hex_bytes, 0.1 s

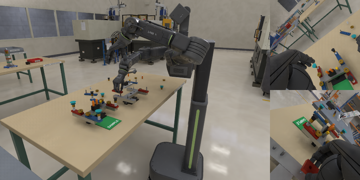R -107 420 1078, -3 100 1, -51 0 -86, 18, tips 13 23 104, 20 54 105, 4 54 105, -9 36 47, -18 35 42. L -91 172 856, 0 100 0, 93 0 -37, 81, tips 13 10 103, 18 -89 104, 3 -89 105, -11 -90 102, -24 -88 86. Base. Camera 521, 0 36 93, 100 0 0

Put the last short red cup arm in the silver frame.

8057FD8228008017F3F39800800800800800800800800800800800800800800800800800800800800800000800800800800800800800800800800800800800800800800800800
